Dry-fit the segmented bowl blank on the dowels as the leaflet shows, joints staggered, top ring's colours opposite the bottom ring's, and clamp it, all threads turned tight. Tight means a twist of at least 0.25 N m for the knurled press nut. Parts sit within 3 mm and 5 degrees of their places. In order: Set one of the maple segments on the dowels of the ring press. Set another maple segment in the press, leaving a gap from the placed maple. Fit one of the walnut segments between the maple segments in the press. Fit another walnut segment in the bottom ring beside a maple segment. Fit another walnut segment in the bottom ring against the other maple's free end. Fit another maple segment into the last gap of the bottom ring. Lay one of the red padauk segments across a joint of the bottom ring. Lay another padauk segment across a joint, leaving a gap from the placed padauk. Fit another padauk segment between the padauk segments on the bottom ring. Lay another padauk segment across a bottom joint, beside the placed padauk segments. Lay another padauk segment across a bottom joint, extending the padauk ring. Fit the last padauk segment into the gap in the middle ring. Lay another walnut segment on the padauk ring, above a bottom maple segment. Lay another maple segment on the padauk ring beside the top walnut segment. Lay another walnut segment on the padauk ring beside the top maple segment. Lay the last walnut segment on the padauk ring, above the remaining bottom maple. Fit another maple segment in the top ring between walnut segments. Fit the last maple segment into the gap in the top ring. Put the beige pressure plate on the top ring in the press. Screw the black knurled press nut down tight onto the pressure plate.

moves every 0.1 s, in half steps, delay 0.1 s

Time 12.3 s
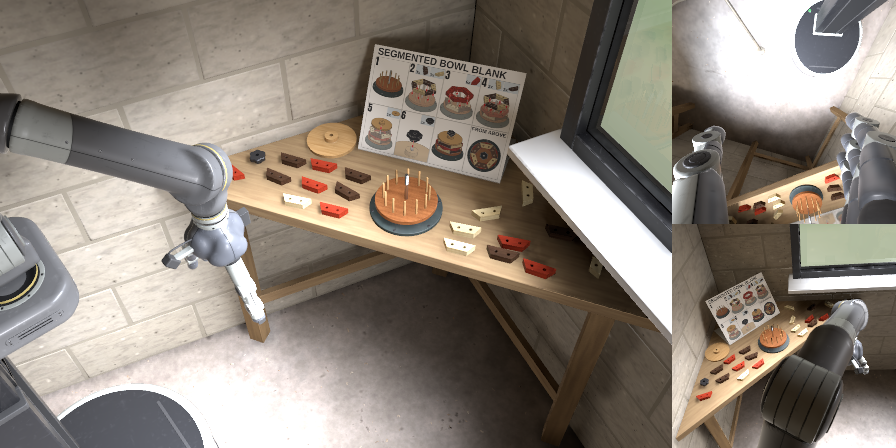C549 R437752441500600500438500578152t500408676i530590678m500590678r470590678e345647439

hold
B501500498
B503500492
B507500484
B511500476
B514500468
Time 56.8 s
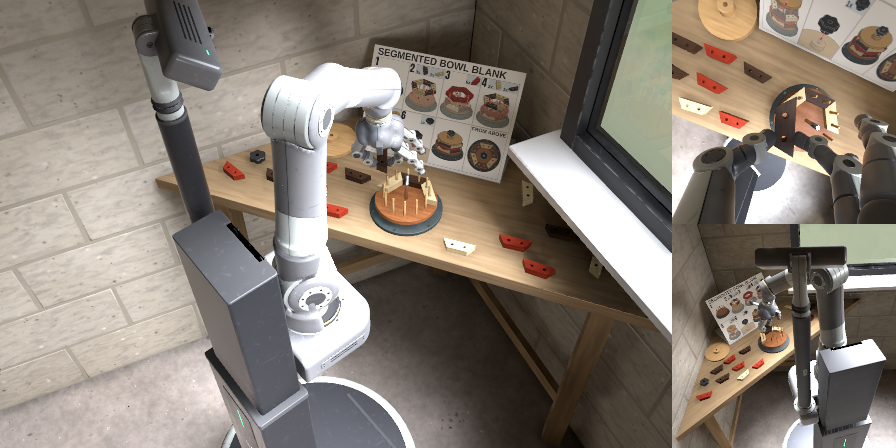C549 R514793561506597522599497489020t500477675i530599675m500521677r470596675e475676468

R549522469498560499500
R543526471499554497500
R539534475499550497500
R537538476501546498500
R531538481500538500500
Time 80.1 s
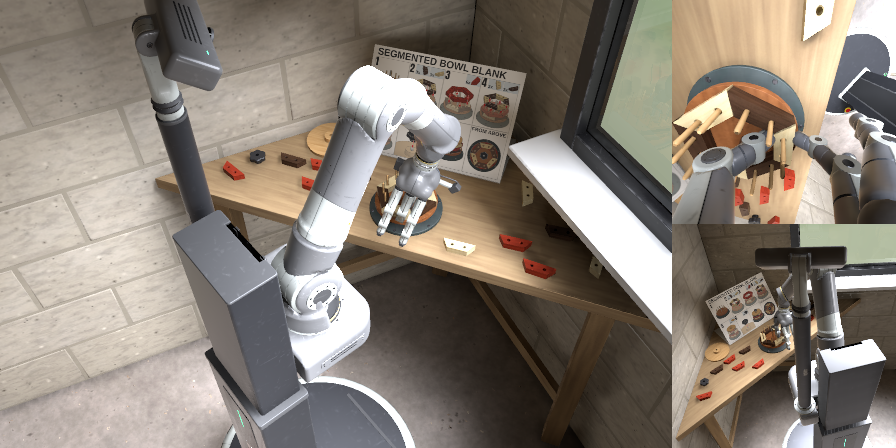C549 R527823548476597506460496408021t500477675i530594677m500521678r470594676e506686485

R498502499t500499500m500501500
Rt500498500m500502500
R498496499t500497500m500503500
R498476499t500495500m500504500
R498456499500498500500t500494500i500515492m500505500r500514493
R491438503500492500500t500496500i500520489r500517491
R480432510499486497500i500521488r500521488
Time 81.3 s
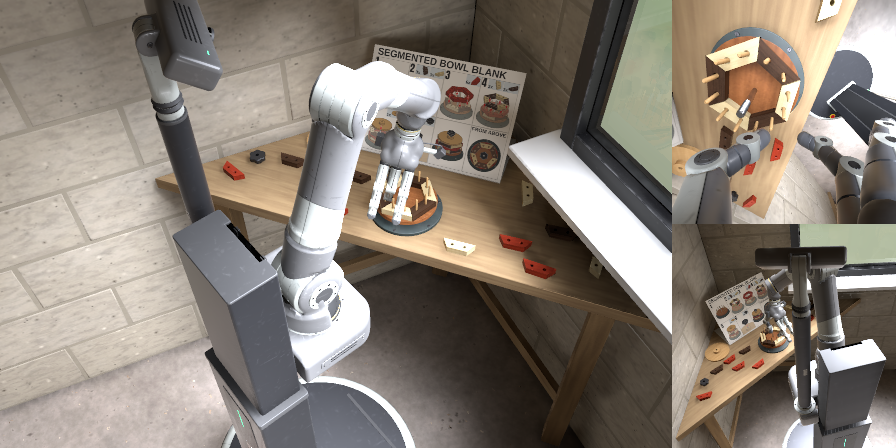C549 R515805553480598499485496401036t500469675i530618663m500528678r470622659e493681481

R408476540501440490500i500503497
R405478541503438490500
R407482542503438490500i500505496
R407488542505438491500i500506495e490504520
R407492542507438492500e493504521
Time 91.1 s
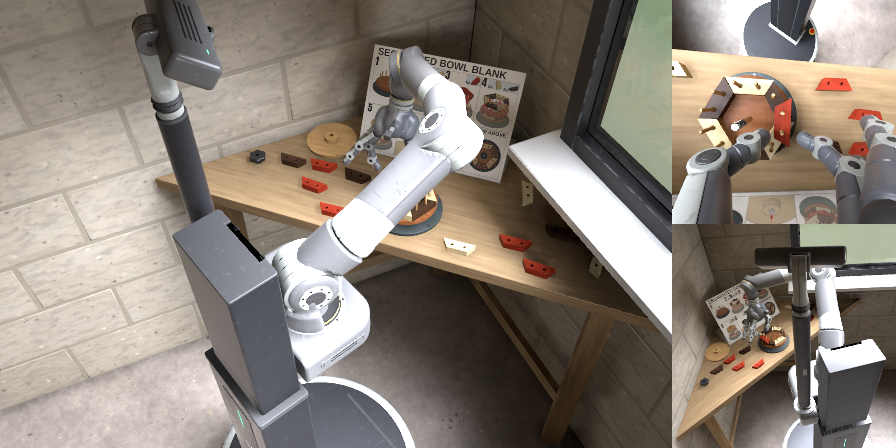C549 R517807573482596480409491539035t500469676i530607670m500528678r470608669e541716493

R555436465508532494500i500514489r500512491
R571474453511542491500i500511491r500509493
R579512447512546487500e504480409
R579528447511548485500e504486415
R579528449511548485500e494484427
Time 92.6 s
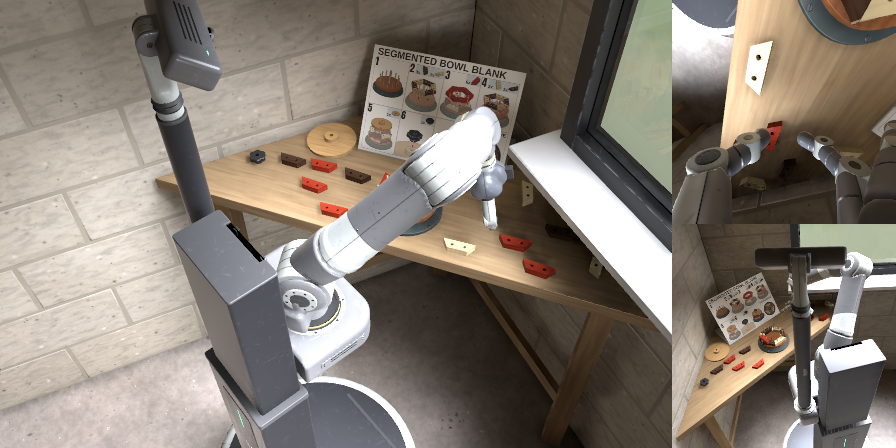C549 R580818534523597498514499599036t500469676i530625657m500528678r470624657e534699456

R541538477495524488500
R523530488496512492500
R508516494
hold
R500500500501500498500
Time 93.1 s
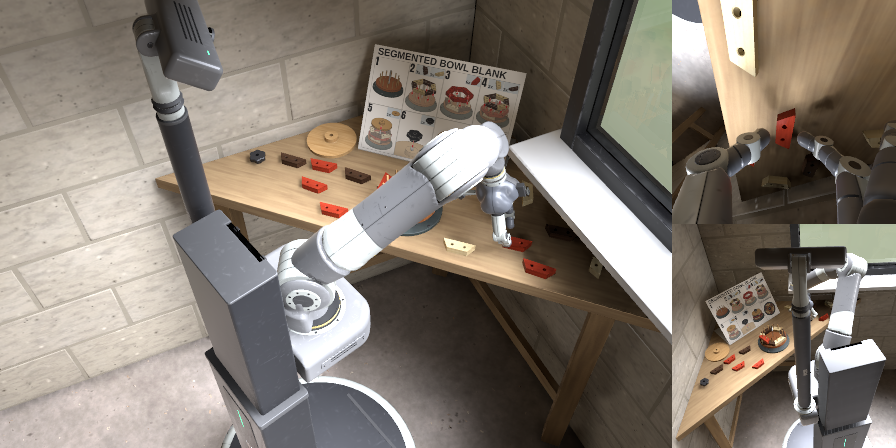C549 R589826529529595491530500595036t500469676i530625657m500528678r470624657e538703461

hold
hold
hold
R504506501500504500500
R507514504500508500500
R505530504
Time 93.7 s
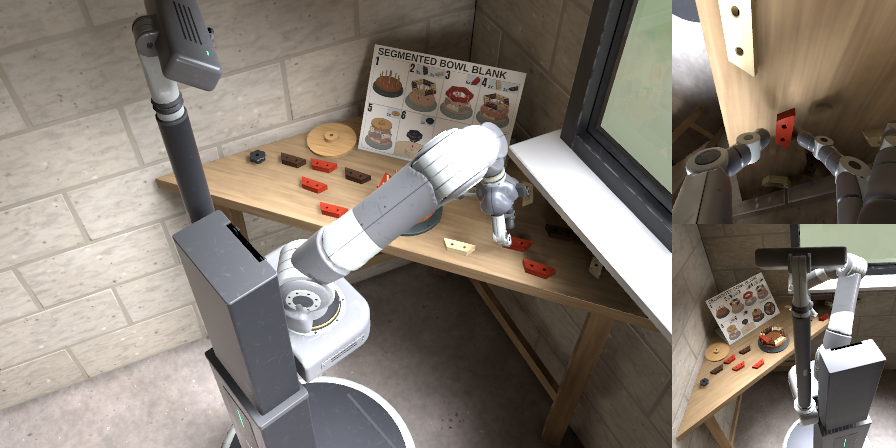C549 R589826529530595491531499595036t500469676i530625657m500528678r470624657e538703462

R501540503500502500500t500504500m500497500
R500532500500502500500t500505500m500496500
R500518500m500496500
R500506500t500505500m500496500
Rm500496500
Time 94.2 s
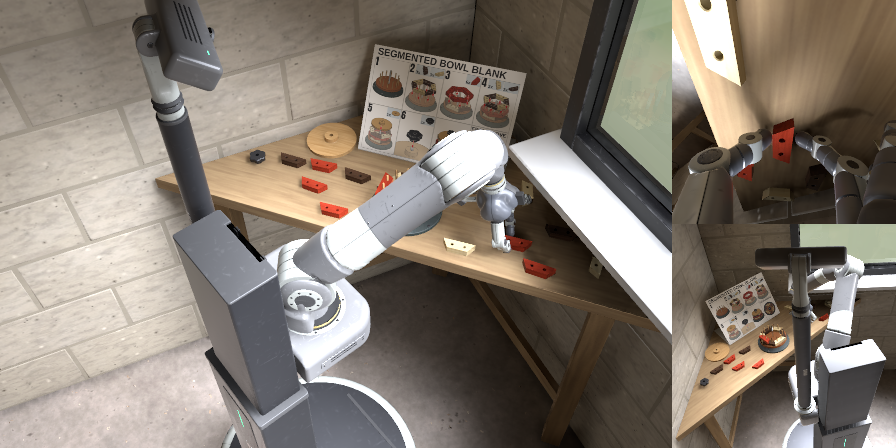C549 R590834530529595489534500594030t500472676i530625657m500525678r470624657e541707465

Rt500505500m500496500
Rt500505500m500496500
R501502503t500510497i500498501m500486495r500498501
R498484506502502501500t500521492i500495504m500471487r500495504
R491460510502506501500t500528487i500493506m500461478r500493506e485482495
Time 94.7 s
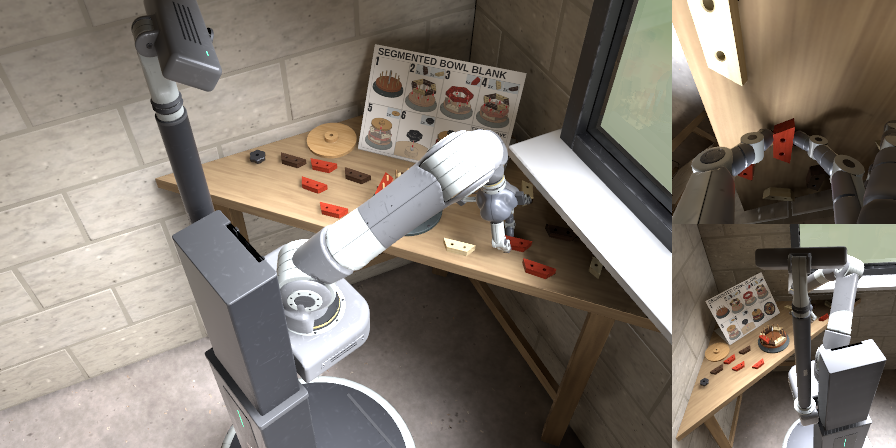C549 R590833530529595489534500594023t500475676i530624658m500521678r470624658e541707465

R468448528501518498500t500522490i500492506m500468484r500492506e479478514
R442452551500530500500t500517494i500492506m500474489r500492506e477482539
R426456569500534500500t500513496i500492506m500478492r500492506e477486554
R418456575500534500500t500517494i500492505m500473489r500492505e479490560
R416456574500532500500t500520492i500492505m500470486r500492505e479494560
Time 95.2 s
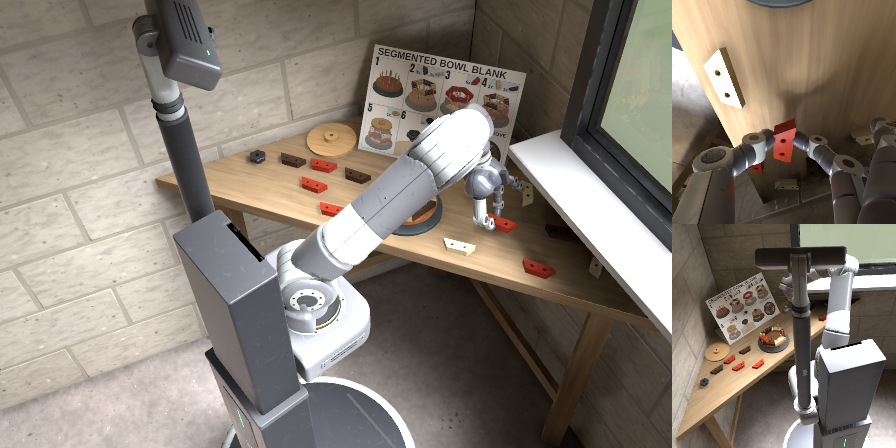C549 R578822540527595484552499585021t500476675i530613666m500520677r470613666e536702471

R416458574499528502500t500522491i500492505m500467484r500492505e477498560
R415458576499524502500t500523490i500492505m500465482r500492505e477500560
R415458576500522500500t500524490i500492505m500464482r500492505e477502560
R416460574500518500500t500523490i500493503m500465482r500494503e477504560
R418466573499514502500i500496502r500497501e478508558
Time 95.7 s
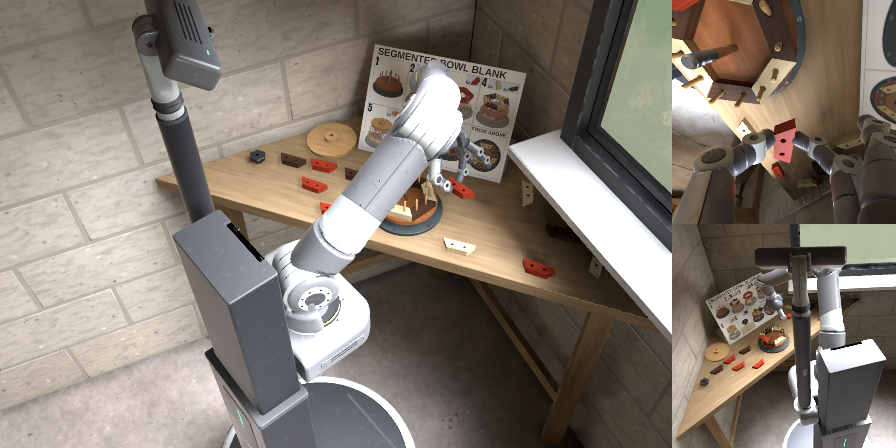C549 R555810561522595478573499568020t500477675i530601674m500520677r470601674e529701487

R428484563499512502500e483516555
R442506551500510500500t500522491i500497501m500465483r500498501e491520549
R466522529
R488526511
R497516501t500520492m500468485r500498501
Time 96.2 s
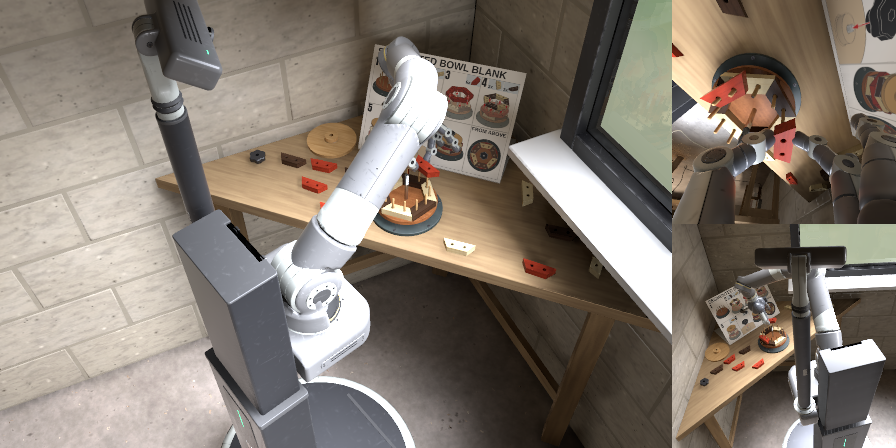C549 R537807576519595475580500560020t500477675i530595676m500520677r470597676e525705501

R500506500t500515495i500498501m500476490r500498501
Rt500509497i500497501m500484494r500497501
Ri500499501r500498500
Rt500510497
Ri500502499m500483494
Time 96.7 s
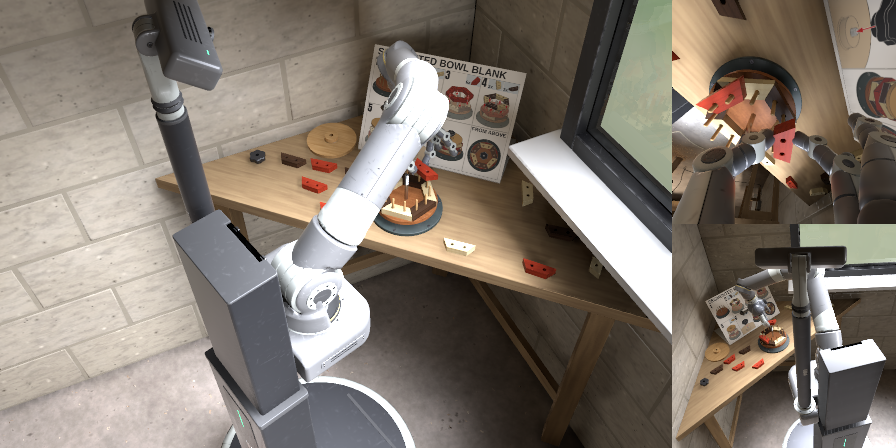C549 R537810576519595476580500561021t500476676i530593677m500521678r470593677e526706502

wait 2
R501500498499500497500
R501504498497500495500
R498510499499500496500
R500518500
R503524499
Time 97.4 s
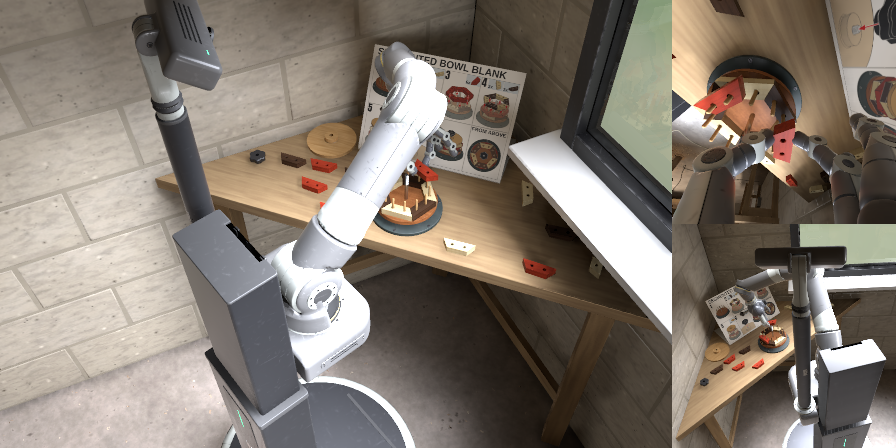C549 R537811576521595475580498560022t500476676i530594676m500521678r470593677e525706503

R502528501
R502528501
R500526500t500509497m500486495r500501500
R500520500t500508498m500489496
R500512500t500506498m500491497
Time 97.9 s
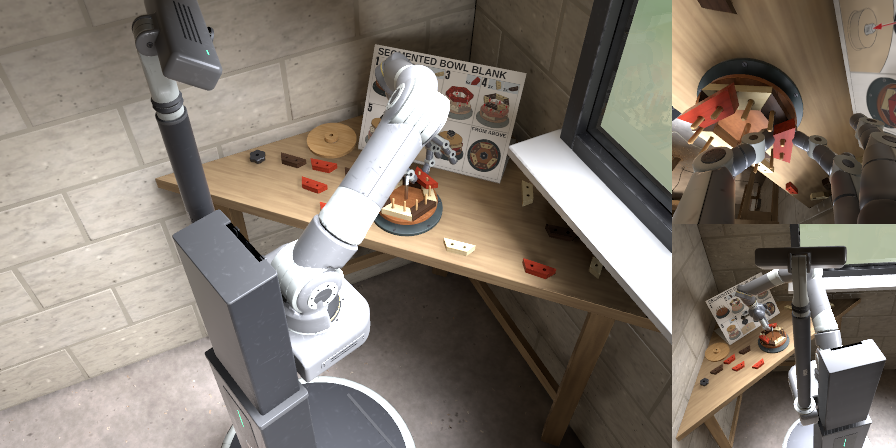C549 R537818576521594475580498560022t500476676i530594676m500521678r470593677e527709505

Rt500505499i500501500m500492498r500501500
R500504500t500506498
Rm500490497
Rt500507498
Rt500505499m500492498
Rt500502499m500497499
R500500500t500499500m500501500
R500498500t500498500m500502500
R500492500t500497500m500503500e503502497
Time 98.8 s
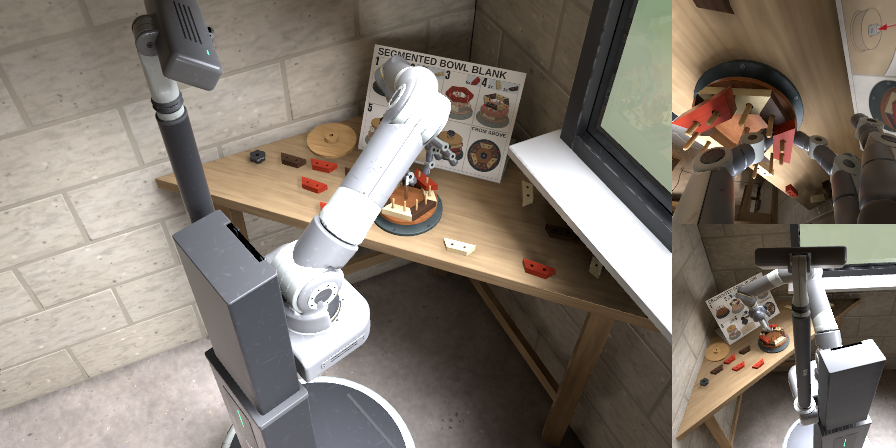C549 R537819576521594475580498561025t500474676i530595676m500522678r470595676e527710505

R500474500t500496500m500504500e499494491
R496458499500498500500t500495500i500514492m500505500r500514492
R477454493502488501500t500497500i500517491r500520488
R453462489503478503500i500520488m500503500r500521487
R430476484503470503500i500516489r500516489
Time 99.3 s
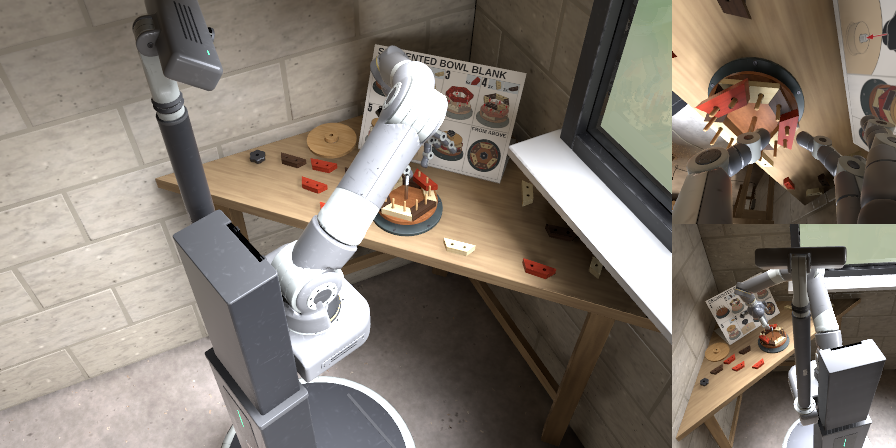C549 R534811576522595478575498566035t500469676i530609669m500527678r470609668e525706502

R410492480505468504500i500512490r500511491e479468472
R400500479505468504500i500508493r500507494e483474476
R398502478505470506500i500505496e480478483
R394512477503474505500e481484494
R392522476503476505500i500501499r500501499e484492505
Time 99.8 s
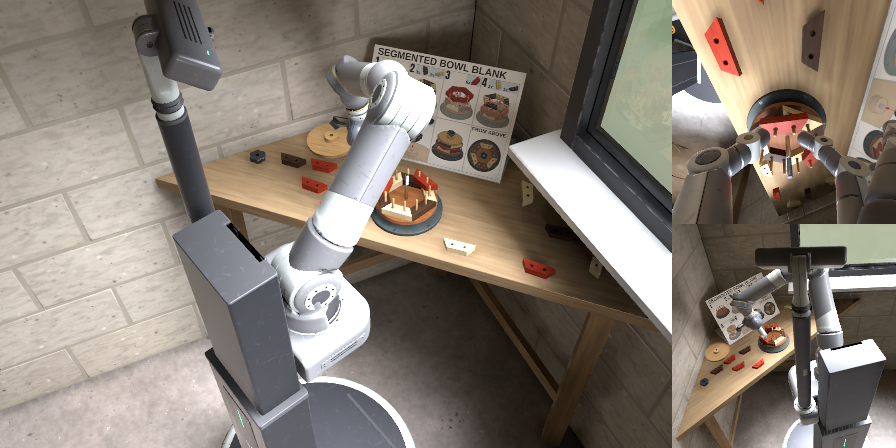C549 R508809570524596489553496585036t500469676i530624657m500528678r470624658e519697495

R391534478503480505500e486502519
R398542478501484504500e488510532
R410548480501486504500e491516541
R425548485501490504500i500503497e493518542
R451540489501494504500i500503497e495518534
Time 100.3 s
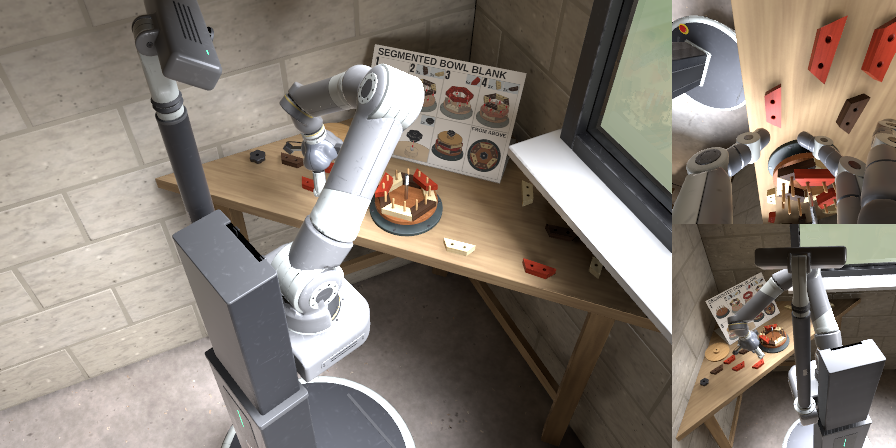C549 R480820564523597495538496593036t500469676i530620661m500528678r470624657e514698502

R475530494e500516521
R490514499i500503497e503510509
R498504499i500503497
Ri500503497
Ri500503497
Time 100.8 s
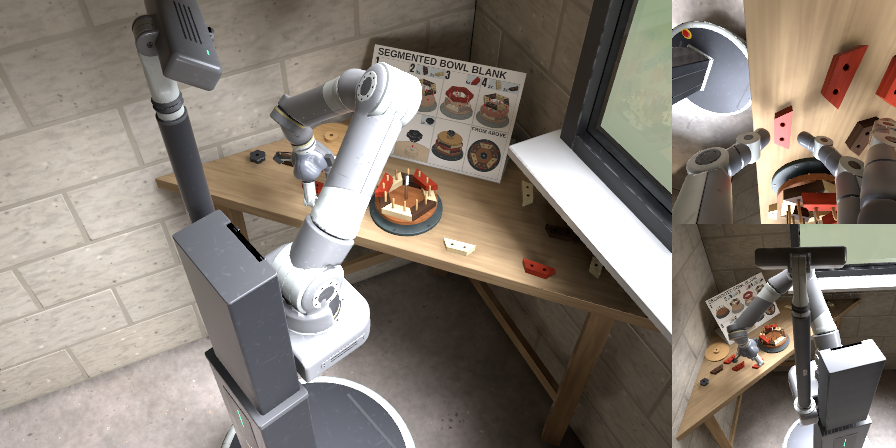C549 R475826563522597495536497593036t500469676i530618663m500528678r470624657e514701507

Ri500503497
hold
Ri500505496
Ri500506495
R500500500
R500512500i500505496
R500524500500498500500i500505496
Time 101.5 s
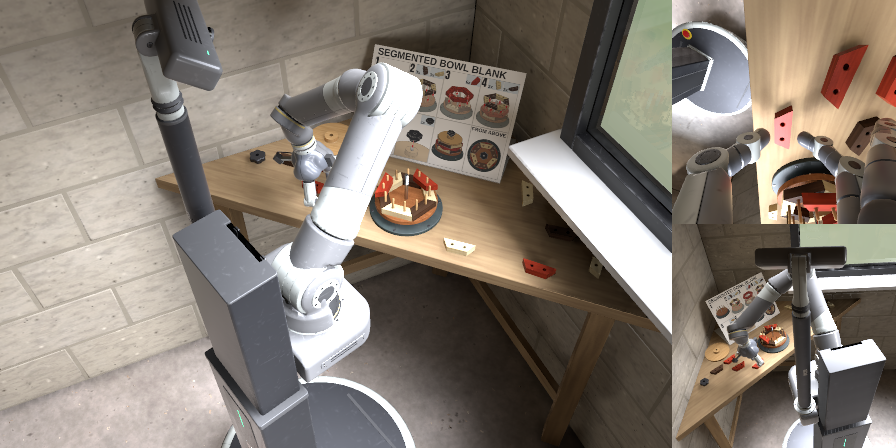C549 R475826563522597495536497593036t500469676i530618662m500528678r470624657e514701507

R500532500i500505496
R500532500t500505500i500503497m500496500
R501524498t500506500m500495500
R500514500i500502498
R500506500t500506500m500495500
